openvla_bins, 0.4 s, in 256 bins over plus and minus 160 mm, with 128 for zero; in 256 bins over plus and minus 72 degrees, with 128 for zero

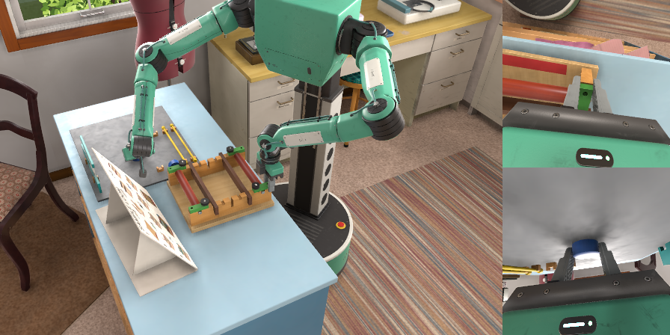R -450 -49 1968, -31 12 94, -90 28 -33, 40. L 62 63 1749, 0 76 65, 43 59 -69, 20. Base. Camera 1267, 0 -76 -65

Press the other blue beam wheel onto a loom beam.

131 117 119 127 129 127 71 128 128 128 128 128 128 0 128 128 128
